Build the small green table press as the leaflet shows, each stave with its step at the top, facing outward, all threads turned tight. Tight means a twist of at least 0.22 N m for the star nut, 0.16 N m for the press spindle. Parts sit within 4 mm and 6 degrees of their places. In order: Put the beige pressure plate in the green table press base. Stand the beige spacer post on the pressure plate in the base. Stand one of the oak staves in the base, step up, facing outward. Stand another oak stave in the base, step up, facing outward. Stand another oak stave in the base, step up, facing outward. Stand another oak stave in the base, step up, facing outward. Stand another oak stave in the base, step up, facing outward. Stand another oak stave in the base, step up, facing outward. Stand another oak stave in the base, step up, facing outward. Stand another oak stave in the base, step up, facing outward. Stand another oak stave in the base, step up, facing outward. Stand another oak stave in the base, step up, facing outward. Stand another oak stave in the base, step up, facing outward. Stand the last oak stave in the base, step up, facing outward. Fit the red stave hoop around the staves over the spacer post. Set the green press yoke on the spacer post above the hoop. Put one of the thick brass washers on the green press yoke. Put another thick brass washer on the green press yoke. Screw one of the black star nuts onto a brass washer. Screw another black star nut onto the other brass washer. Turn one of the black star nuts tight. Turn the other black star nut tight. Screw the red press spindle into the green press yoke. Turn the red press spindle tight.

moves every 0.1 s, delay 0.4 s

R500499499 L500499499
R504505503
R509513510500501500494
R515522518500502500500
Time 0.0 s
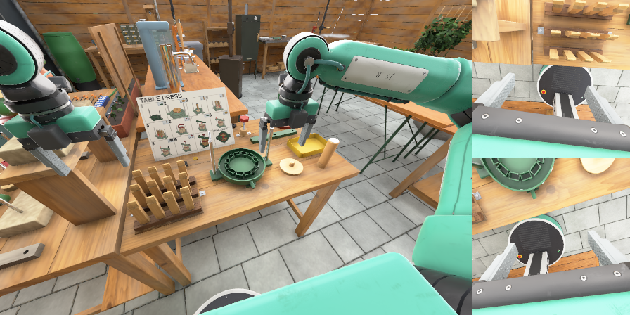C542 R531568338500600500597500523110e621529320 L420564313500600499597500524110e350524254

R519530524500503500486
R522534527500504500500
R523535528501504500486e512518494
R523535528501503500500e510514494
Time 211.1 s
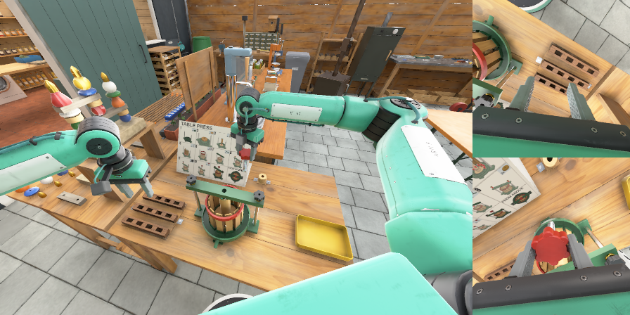C542 R507602366500600501584500446050e597549339 L424604322500600500400500496051e350560268

R483489478500465500500e484497505
R483492477500464500500e484499505
R482495477500464500500e483499505
R482498478500465500500
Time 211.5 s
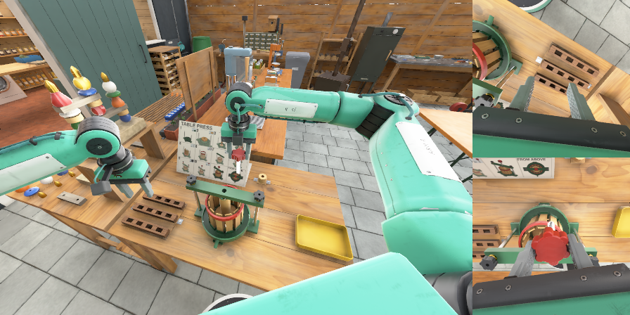C542 R500596357500600500600500496050e592546341 L424605322500600500400500496051e350560268

R482501479499466500500
R484503480499469500500
R488503485500476501500
R493502490500484501500
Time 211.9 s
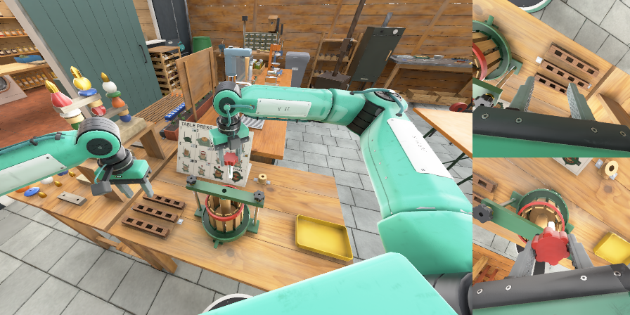C542 R492593348500600500588500548050e585545343 L424605322500600500400500496051e350560268

R497500495500492500500
R500499498
hold
hold
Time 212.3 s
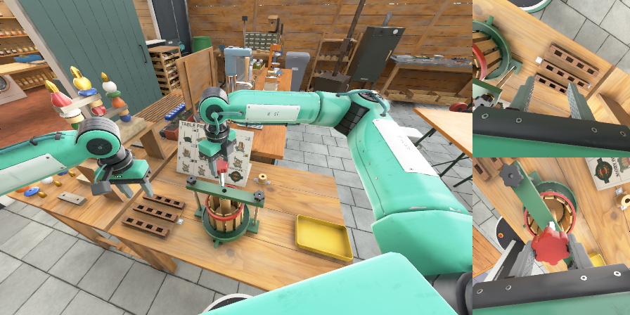C542 R485594341500600500558500581050e578547345 L425605322500600500400500496051e350560268

hold
hold
hold
R502499499
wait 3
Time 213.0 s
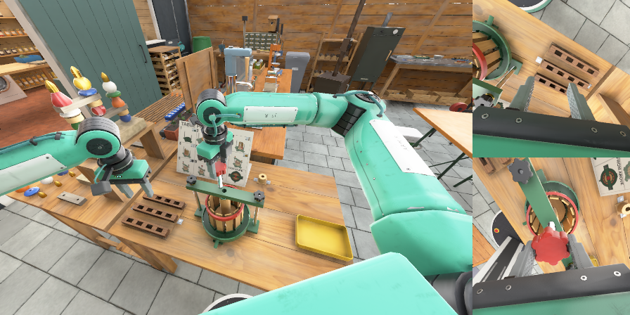C542 R484595340500600500553500585050e577547345 L424605322500600500400500496051e350560268

R503499497500497500500
R505501496500493500500
R507502495500490500500
R508502495500489500500
R507501495500490500500
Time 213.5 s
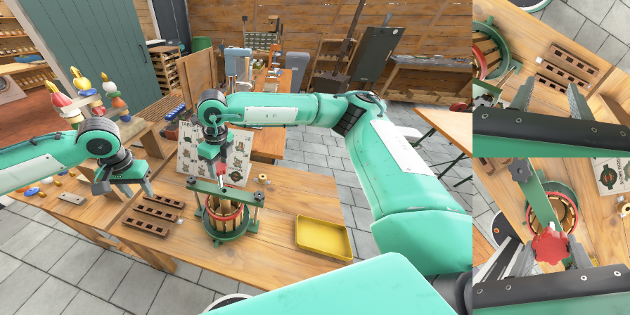C542 R485595340500600500553500585050e577547345 L424605322500600500400500496051e350560268

R505501496500493500500
R503503498
R501506499
R501507499
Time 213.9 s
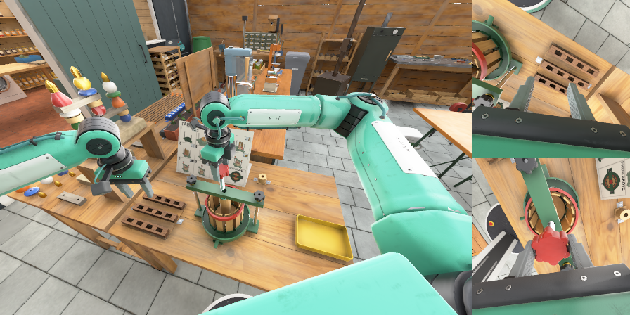C542 R487596338500600500541500591050e579549345 L424605322500600500400500496051e350560268

R501506498e501500500
Re501500500
R501503498
hold
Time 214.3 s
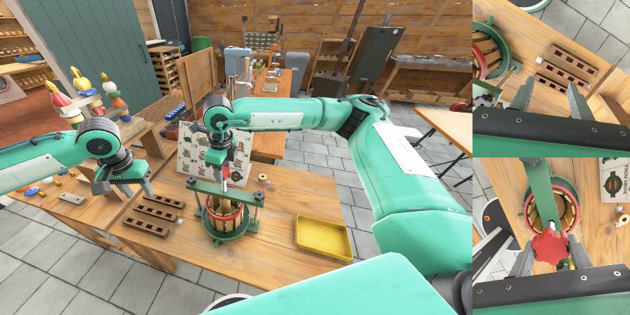C542 R488598338500600500535500594050e580550345 L424605322500600500400500496051e350560268

hold
R501503498500523500500
R501503498500546500500
R501503498500556500500e501498500
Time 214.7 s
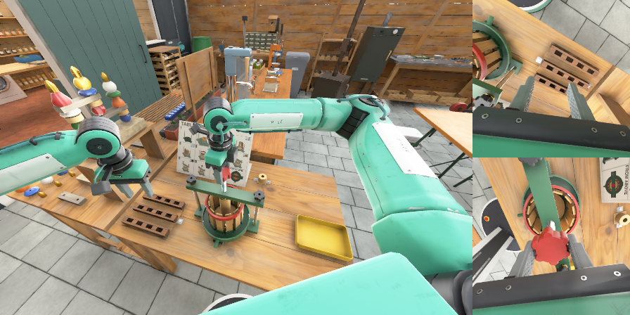C542 R488599338500600500535500594050e580550345 L424604322500600500400500496051e350560268

R501503498500557500500
R501503499500557500500e501494499
R502503499501557500500
R502503499501557500500
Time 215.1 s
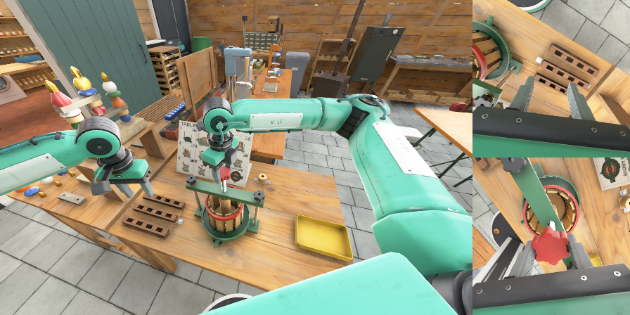C542 R488599338500600500563500577050e580549345 L424604322500600500400500496051e350560268

R502503499500557500500
R502503499500557500500
R503503499500557499500e500493499
R503503499500557499500
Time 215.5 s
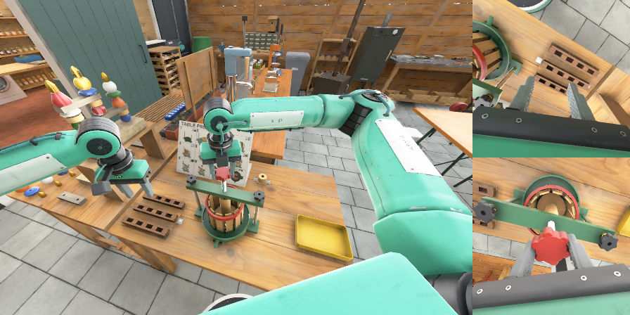C542 R488599338500600500600500505050e581546345 L424604322500600500400500496051e350560268

R503503499500557499500
R503503498500557499500
R503503498500557499500
R504503498500557499500e499495500
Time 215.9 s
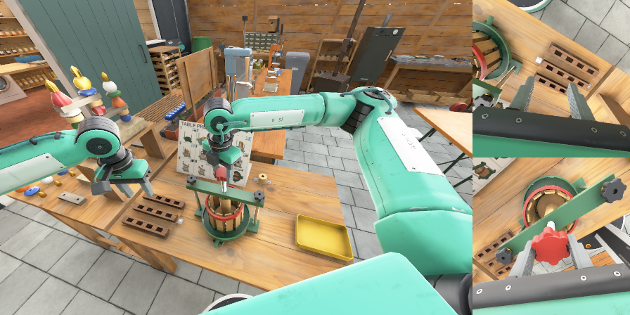C542 R488599338499600500571500429050e581544344 L425604322500600500400500496051e350559268

R504503498500557499500e499492499
R504503497500557499500e499493499
R504503497499557499500e498495499
R503503497499557499500e498493499
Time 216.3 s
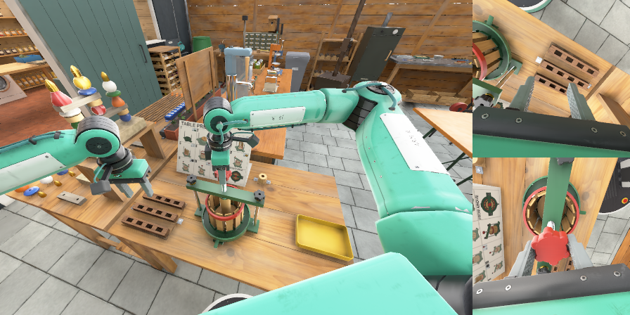C542 R488599338499600500495500400050e581541344 L425604322500600500400500496051e350559268

R503503497499557499500
R503503497499557499500
R503503497499557499500
R503503496499557499500
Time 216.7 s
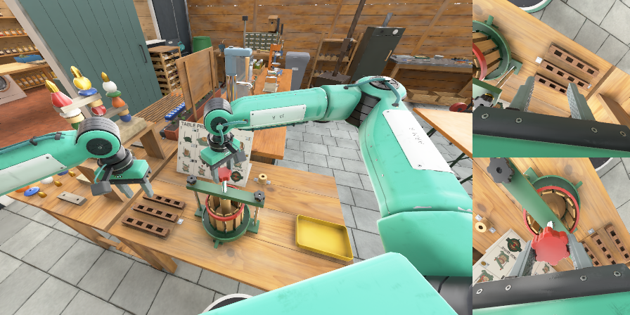C542 R488599338499600501422500437050e581538343 L425605322500600500400500496051e350560268

R502503496499555500500e498491498
R502503497499549500500
R502503497499539500514
R502503497499523500500
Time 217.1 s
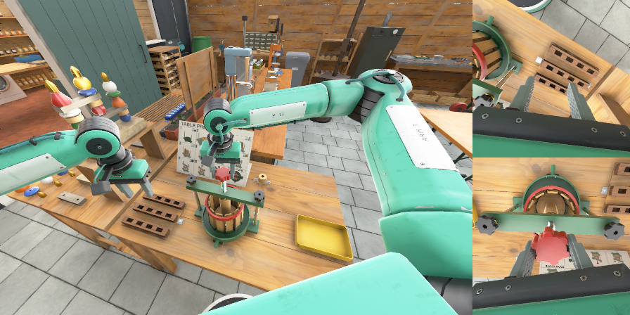C542 R488599338500600501401500516050e580535342 L425604322500600500400500496051e350560268

hold
hold
R501500499500496500500
R501500499500477500500
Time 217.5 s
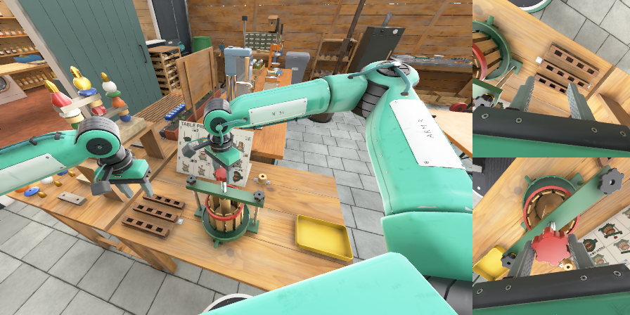C542 R488600338500600500435500576063e580531341 L424604322500600500400500496051e350560268

R501499499500457500500
R501499499500447500500
R501499499500445500500
R501499499500445500500e500507502
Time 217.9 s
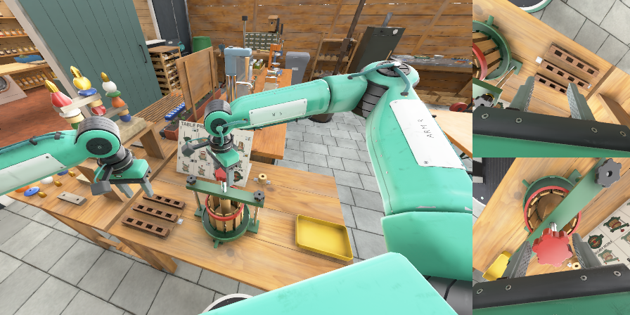C542 R488600338500600500439500579064e580531341 L424604322500600500400500496051e350560268

R500500499500445501500
R500500499500444501500
R501500499500444500500
R501499499500445500500
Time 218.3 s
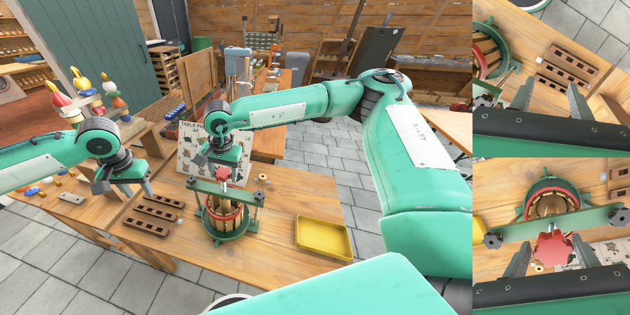C542 R488600337501600500402501520064e580535342 L424604322500600500400500496051e350560268

R501499499500445501500e500506501
R501499499500445500500
R501499499500445500500
R500500499500444500500
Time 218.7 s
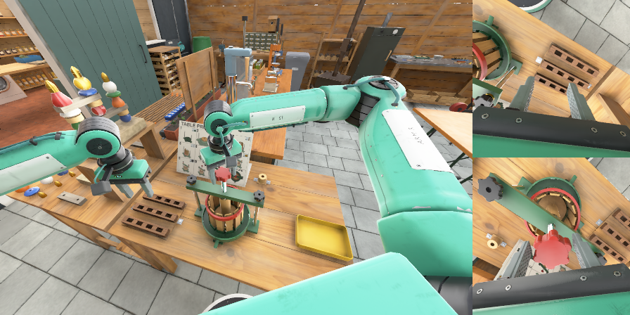C542 R488600338500600500419500442064e580539343 L424605322500600500400500496051e350560268

R501500499500444501500
R501499499500445501500e500507501
R501499499500445500500
R501500499500445500500
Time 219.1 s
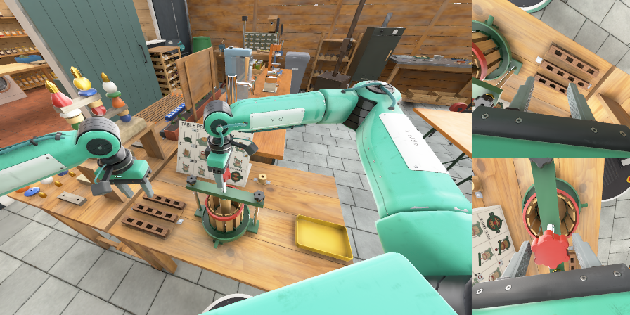C542 R488600338500600500487500401064e580542344 L424605322500600500400500496051e350560268

R500500499500445500500
R501499499500445500500e499503500
R501499499500445500500
R501499499500444500500
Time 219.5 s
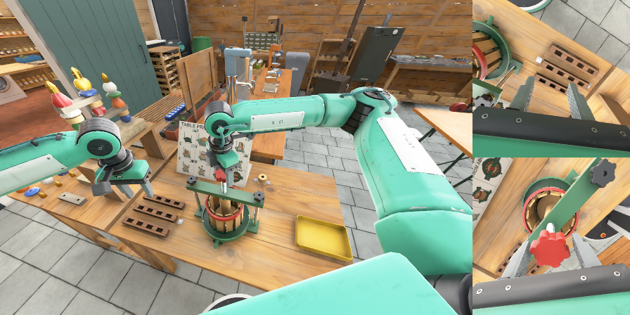C542 R488601338500600500564500424064e581545344 L424605322500600500400500496051e350560268

R501499499500444500500
R501500498500445500500
R501499499500445500500e499505501
R501499499500445500500
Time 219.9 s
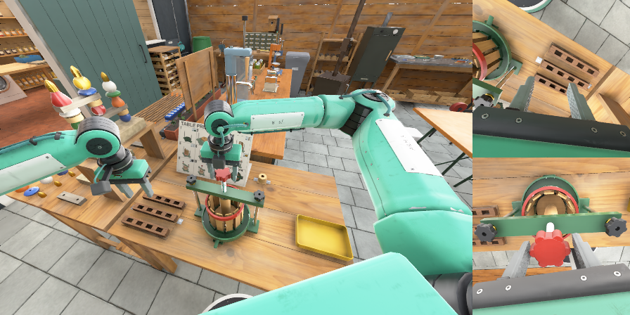C542 R488600338500600500600500495064e581547344 L424604322500600500400500496051e350559268

R500499499500449500500
R500500499500467500500
hold
hold
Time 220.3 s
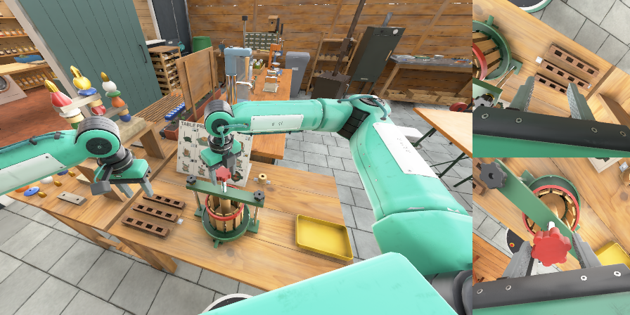C542 R488600337500600500571500570064e581550345 L424605322500600500400500496051e350560268

hold
R501499499500497500500
R500499500500495500475
R499499500500496500500
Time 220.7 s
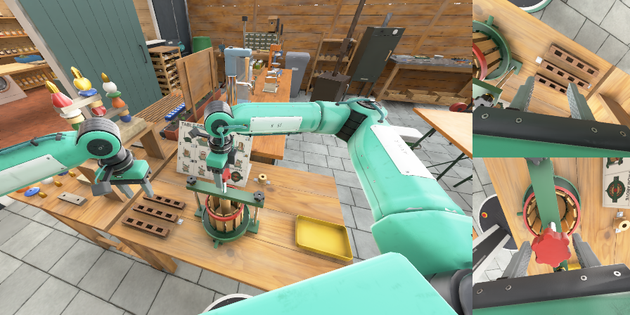C542 R488601338500600500529500596064e580552345 L424605322500600500400500496051e350560268

hold
hold
R500499499500504500500
R500500499500523500500e500497500
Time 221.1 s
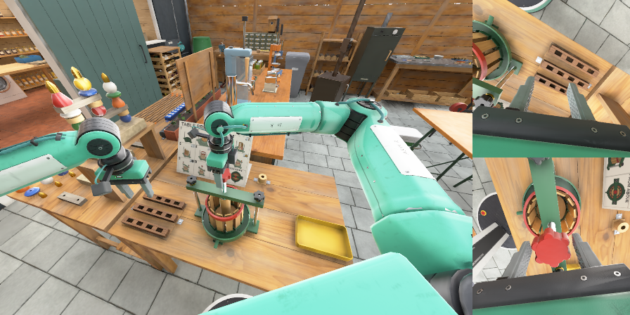C542 R488601338500600500526500597063e580552345 L424605322500600500400500496051e350560268

R501500499500543500500
R501500499500553500500
R501500499500554500500e500494499
R501500499500554500500
